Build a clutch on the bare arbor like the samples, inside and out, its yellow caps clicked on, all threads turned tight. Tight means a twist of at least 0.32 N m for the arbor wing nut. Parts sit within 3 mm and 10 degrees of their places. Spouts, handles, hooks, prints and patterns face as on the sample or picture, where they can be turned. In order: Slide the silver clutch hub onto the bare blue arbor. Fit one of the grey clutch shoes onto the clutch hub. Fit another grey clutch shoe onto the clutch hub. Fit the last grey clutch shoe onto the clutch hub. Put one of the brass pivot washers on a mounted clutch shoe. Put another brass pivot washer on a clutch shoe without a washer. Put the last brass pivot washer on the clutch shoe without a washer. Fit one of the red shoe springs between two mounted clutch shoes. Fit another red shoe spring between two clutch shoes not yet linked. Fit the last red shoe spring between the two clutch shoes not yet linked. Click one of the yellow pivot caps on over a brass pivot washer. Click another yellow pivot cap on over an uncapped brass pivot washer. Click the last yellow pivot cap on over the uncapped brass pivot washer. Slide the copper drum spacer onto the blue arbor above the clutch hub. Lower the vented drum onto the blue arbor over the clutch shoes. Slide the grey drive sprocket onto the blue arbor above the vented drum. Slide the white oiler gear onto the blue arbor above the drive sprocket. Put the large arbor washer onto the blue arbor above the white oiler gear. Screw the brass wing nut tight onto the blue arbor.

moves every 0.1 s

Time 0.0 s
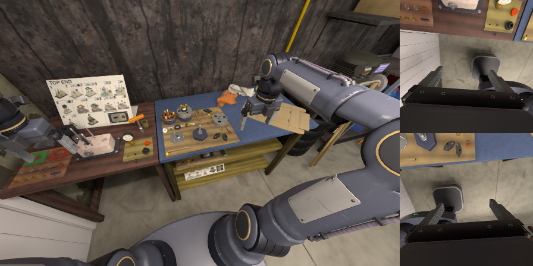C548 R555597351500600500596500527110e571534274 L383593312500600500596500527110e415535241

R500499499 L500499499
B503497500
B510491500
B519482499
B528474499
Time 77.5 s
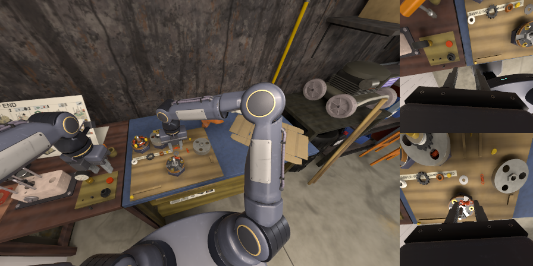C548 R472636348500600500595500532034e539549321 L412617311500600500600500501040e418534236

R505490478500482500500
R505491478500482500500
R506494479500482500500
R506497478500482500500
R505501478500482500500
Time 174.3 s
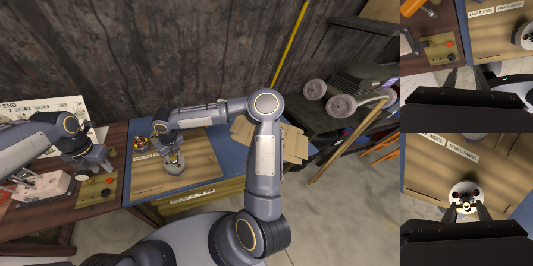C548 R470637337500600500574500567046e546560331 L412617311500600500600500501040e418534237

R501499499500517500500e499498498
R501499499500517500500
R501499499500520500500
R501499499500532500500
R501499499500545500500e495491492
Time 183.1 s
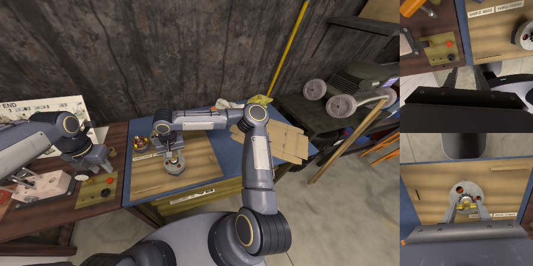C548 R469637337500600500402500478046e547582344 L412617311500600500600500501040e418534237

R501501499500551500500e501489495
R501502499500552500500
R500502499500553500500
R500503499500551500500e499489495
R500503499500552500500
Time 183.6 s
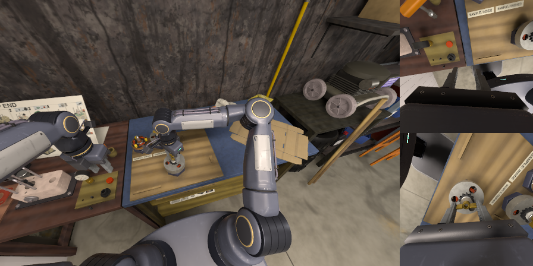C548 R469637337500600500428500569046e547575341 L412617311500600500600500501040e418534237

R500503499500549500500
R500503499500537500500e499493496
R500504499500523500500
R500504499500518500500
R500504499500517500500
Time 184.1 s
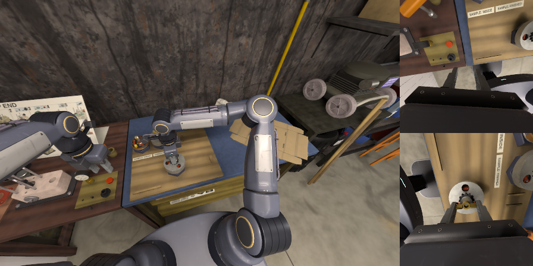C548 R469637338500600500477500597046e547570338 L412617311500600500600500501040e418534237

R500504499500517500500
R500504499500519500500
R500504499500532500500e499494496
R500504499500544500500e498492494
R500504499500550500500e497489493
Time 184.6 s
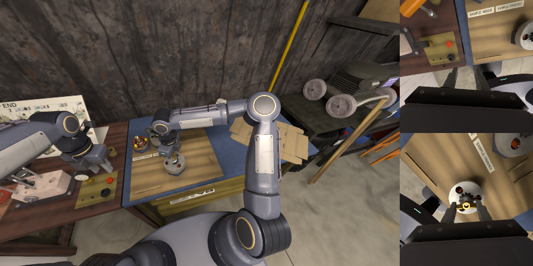C548 R469637338500600500535500594046e546565335 L412617311500600500600500501040e418534237

R500504499500552500500e497488492
R500504499500552500500e496488491
R500504499500551500500e496488490 L500500499
R500504499500552500500e495488490
R500504499500553500500e495489490
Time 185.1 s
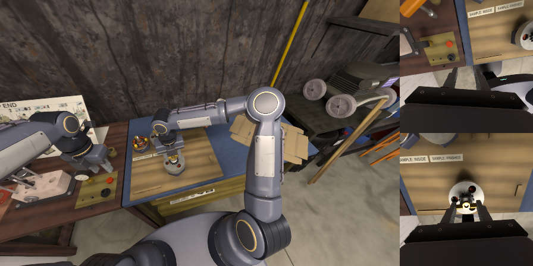C548 R469637338500600500595500532046e544558330 L412617311500600500600500501040e418534237

R500504499500552500500e495489490
R500504499500550500500e494490491
R500504499500537500500
R500504499500525500500
R501504499500518500500
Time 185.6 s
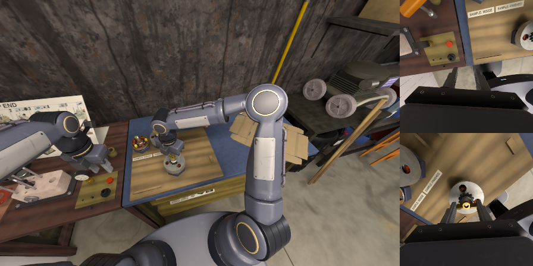C548 R469637338500600500589500454046e542553325 L412617311500600500600500501040e418534237

R501504499500517500500
R500504499500517500500
R500504499500519500500
R500504499500531500500e496497496
R501504499500544500500e495495494
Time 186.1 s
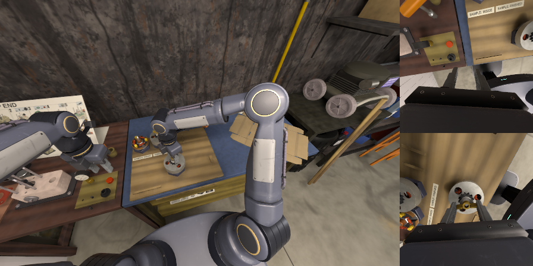C548 R469637338500600500558500418046e541550322 L412617311500600500600500501040e418534237

R501504499500551500500e493493491
R501504499500549500500e492493491
R501504499500530500500
hold
R500504499500501500500
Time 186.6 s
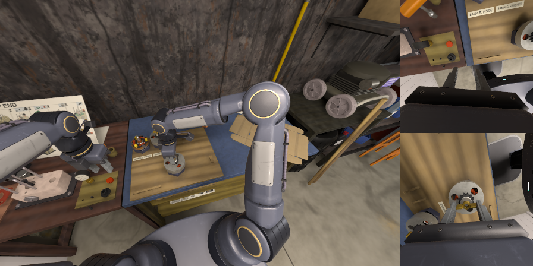C548 R469637338500600500505500400046e538547318 L412617311500600500600500501040e418534237

hold
hold
R501502499
R501500499500499500510
R501499499500499500508
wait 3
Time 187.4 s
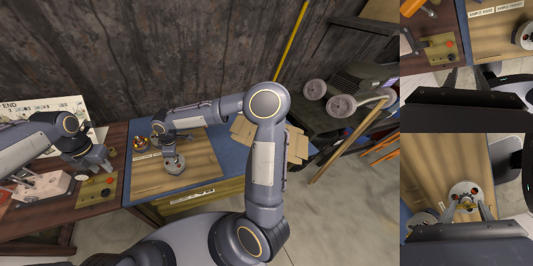C548 R470637337500600500505500400054e539547318 L412617311500600500600500501040e418534237

hold
R500500499500497500500
R500500499500478500500
R501500499500458500500
R501500500500450500500e507510513
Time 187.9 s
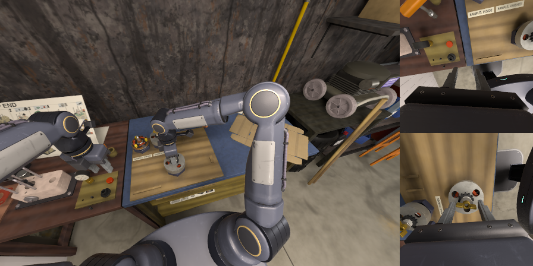C548 R469637337500600500537500407054e540548320 L412617311500600500600500501040e418534237

R501499500500449500500
R501499499500447500500
R500500499500448500500e506512512
R501500499500449500500
R501500499500449500500
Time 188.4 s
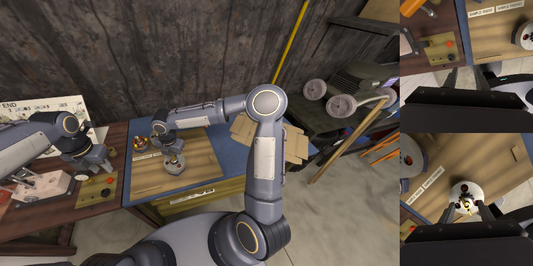C548 R469637337500600500598500478054e543554326 L412617311500600500600500501040e418534237

R501499499500447500500e506513513
R500499499500448500500
R501500500500449500500
R501500499500448500500e504515512
R501500499500448500500
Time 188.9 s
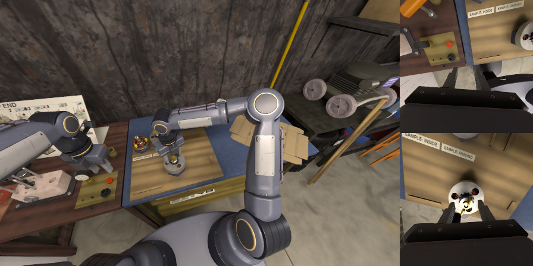C548 R470637337500600500573500569054e546561332 L412617311500600500600500501040e418534237

R501500499500447500500
R500499499500447500500e502515511
R500499499500451500500
R501500499500470500500
R501500499500489500500
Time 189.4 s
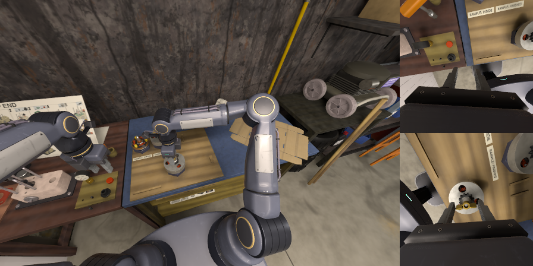C548 R469637337500600500496500600054e547567337 L412617311500600500600500501040e418534237

hold
R500499499500500500485
hold
hold
hold
R501500499
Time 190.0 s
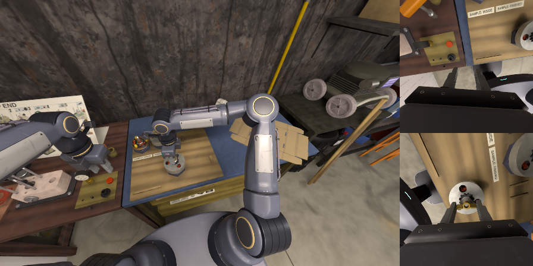C548 R469637337500600500494500600046e547568337 L412617311500600500600500501040e418534237

hold
hold
R501500499500501500504
hold
R501500499500500500500
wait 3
R501500499500522500500e500497498
R501501499500543500500
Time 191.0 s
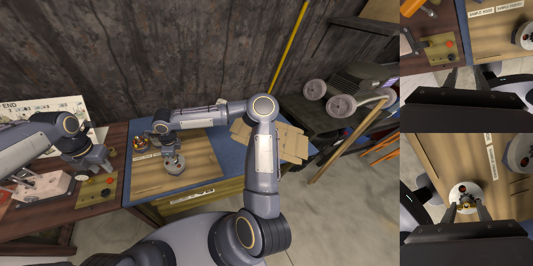C548 R469637337500600500508500600046e547567336 L412617311500600500600500501040e418534237

R501501499500550500500
R501501499500549500500e497488491
R501502499500538500500
R501502499500526500500
R501502499500519500500
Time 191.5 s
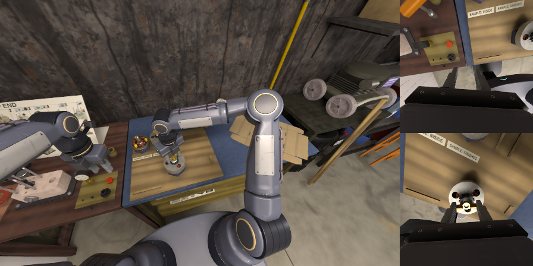C548 R469637338500600500574500567046e545561332 L412617311500600500600500501040e418534237

R501502499500517500500
R501502499500517500500
R501502499500517500500e498499499
R501502499500517500500
R501503499500518500500
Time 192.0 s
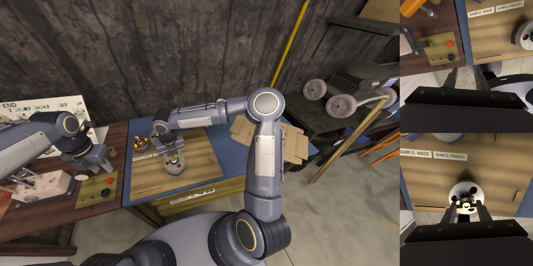C548 R469637338500600500592500539046e545558330 L412617311500600500600500501040e418534237

R501503499500517500500
R501503499500517500500
R501503499500517500500
R501503499500519500500
R501503499500531500500e496496496
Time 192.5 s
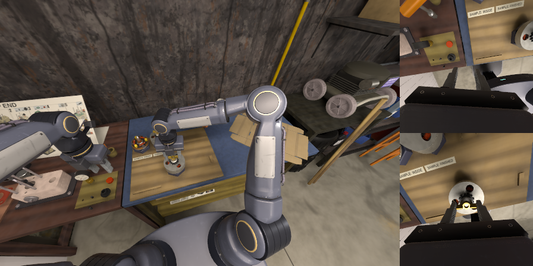C548 R469637338500600500600500506046e544556328 L412617311500600500600500501040e418534237

R501504498500545500500
R500504498500551500500
R500504499500549500500e493492492
R500505499500538500500e495496496
R500504499500525500500
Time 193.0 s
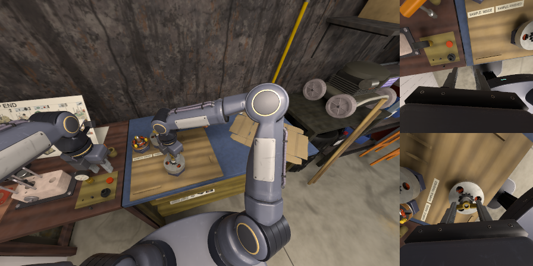C548 R469637338500600500576500435046e541551323 L412617311500600500600500501040e418534237

R500504499500519500500
R500504499500517500500
R500504499500517500500
R500504499500519500500
R500505499500531500500
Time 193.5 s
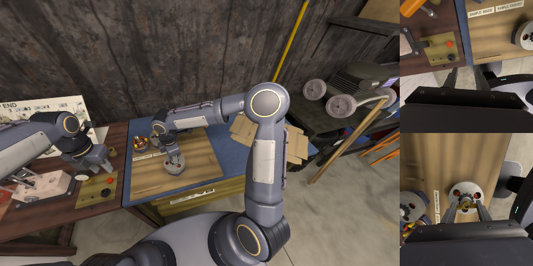C548 R469637338500600500544500410046e540549320 L412617311500600500600500501040e418534237

R500505499500541500500e494496494
R500505499500529500500
R500504499500511500500
hold
hold
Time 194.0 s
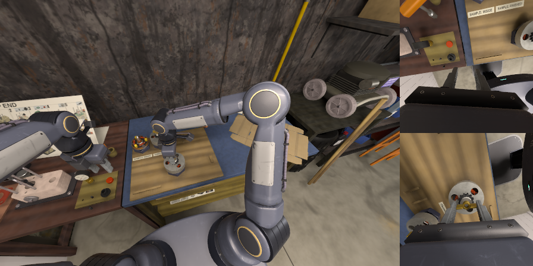C548 R470637338500600500505500400046e539547318 L412617311500600500600500501040e418534237

R500502499
R500500499499499500510
R500500499500499500508
hold
hold
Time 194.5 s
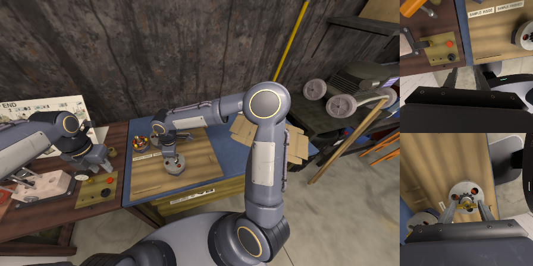C548 R470637337500600501505501400054e539547318 L412617311500600500600500501040e418534237

R500499499499496500500
R501499499499478500500
R501500499500459500500
R501500499500450500500e507510513
R500499499500448500500
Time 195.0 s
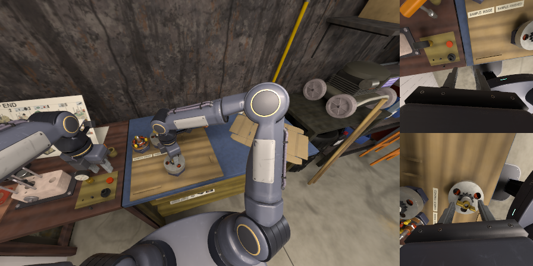C548 R470637337500600500562500421054e540550321 L412617311500600500600500501040e418534237

R501499500500447500500
R501500500500448500500e506511512
R501500499500449500500
R500500499500449501500
R500499499500448500500e506513512
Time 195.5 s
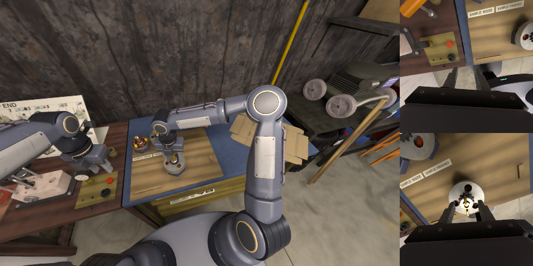C548 R469637337500600500600500508054e544555327 L412617311500600500600500501040e418534237

R501499499500447500500
R501500499500448500500
R501500499500449500500e504515512
R501500499500449500500
R501500500500447500500
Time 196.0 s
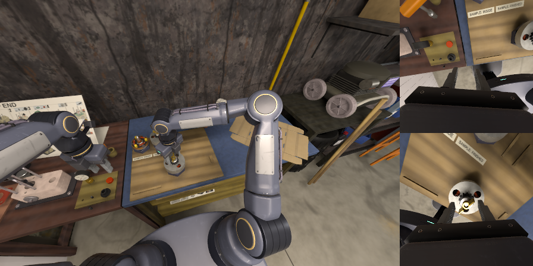C548 R469637337500600500549500587054e546563333 L412617311500600500600500501040e418534237

R500499499500448500500e502515511
R500499499500451500500
R501500499500470500500
hold
hold
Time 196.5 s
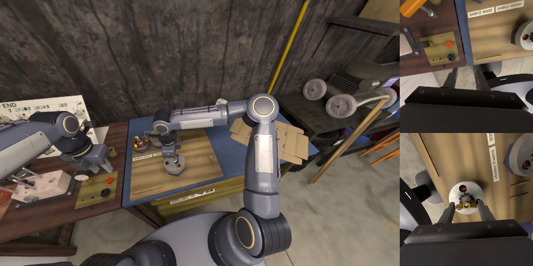C548 R469637337500600500494500600054e547568337 L412617311500600500600500501040e418534237

R501499500500500500485
hold
R500500499
hold
hold
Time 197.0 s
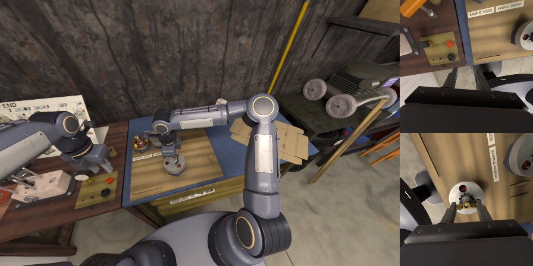C548 R469637337500600499494501600046e547568337 L412617311500600500600500501040e418534237

hold
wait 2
R501500499501522500504e500496497
R501500499501544500500
R501501499500552500500
R501501499500552500500e496487491
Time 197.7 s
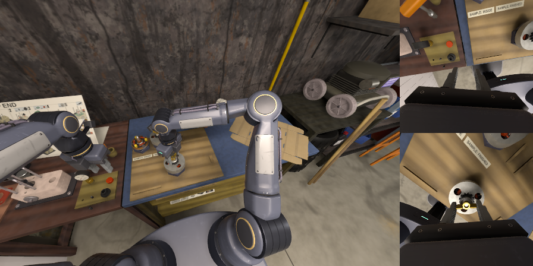C548 R469637337500600499553501585047e546563334 L412617311500600500600500501040e418534237

R501502499500552500500
R501502499500552500500
R501502499500552499500e495489491
R501503499500553499500
R501503499500551499500
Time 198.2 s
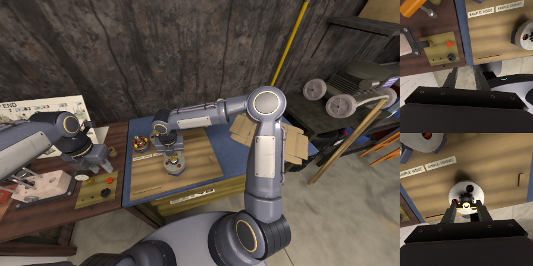C548 R469638338499600500600501503047e544556329 L412617311500600500600500501040e418534237

R500499499500498500500e500501501
hold
hold
hold
hold
R501502499500503500500
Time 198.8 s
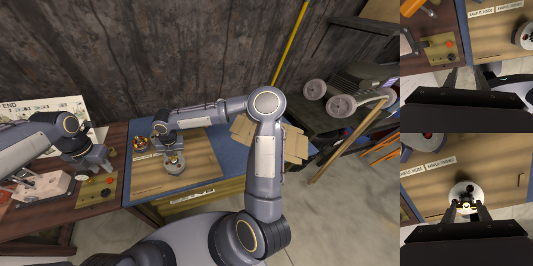C548 R469638337500600500599501513047e544557328 L412617311500600500600500501040e418534237

R501504499500507500500
R501505499500511500500
R501505499500511500500
R501505499500508500500
hold
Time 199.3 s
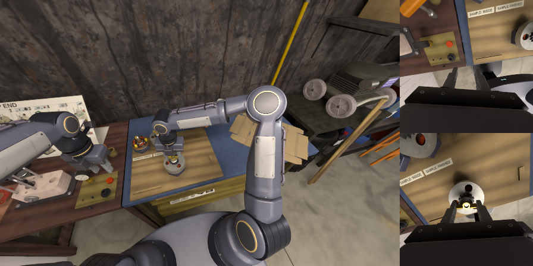C548 R469638338499600500600501501047e544556328 L412617311500600500600500501040e418534237

hold
R501502499
R501500499500502500511
hold
hold
hold
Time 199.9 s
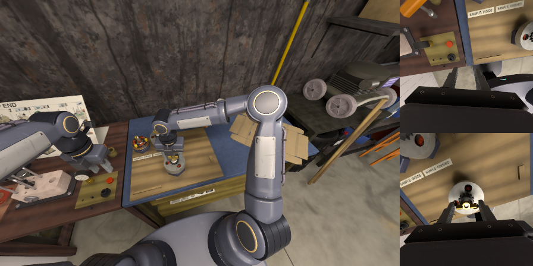C548 R470638337500600500600500499058e544555327 L412617311500600500600500501040e418534237

R500497499
R500489499
R501478499
R506465499500499500500
R513458498500497500500e516489487
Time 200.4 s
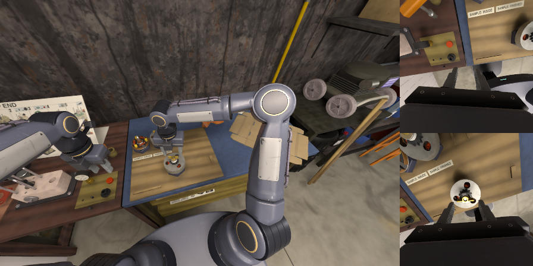C548 R471626337499600500600501500058e546552324 L412617311500600500600500501040e418534237

R526461496500494500500
R539471494500491500500
R547481492500488500500
R550489492500487500500
R547493492500488500500
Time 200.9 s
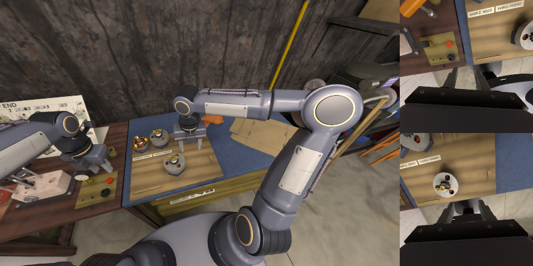C548 R493614334499600500598501519058e564544309 L412617311500600500600500501040e418534237

R541495493500490499500e526490466
R531496495500493499500
R519498497500496500500
R509499498
R503499498500499499500
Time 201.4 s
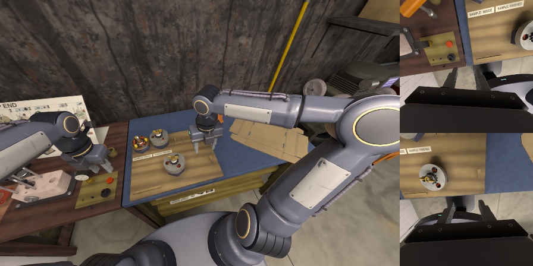C548 R505613333499600500596501529058e573540295 L412617311500600500600500501040e418534237

hold
hold
hold
hold
hold
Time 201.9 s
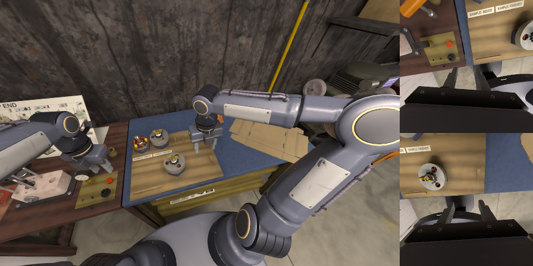C548 R505613332500600500596500529058e573540295 L412617311500600500600500501040e418534237

hold
hold
hold
hold
hold
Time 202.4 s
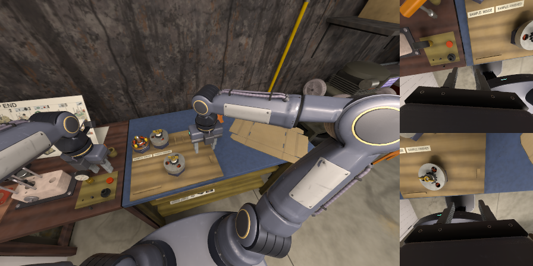C548 R505613332500600500596500529058e573540295 L412617311500600500600500501040e418534237

done
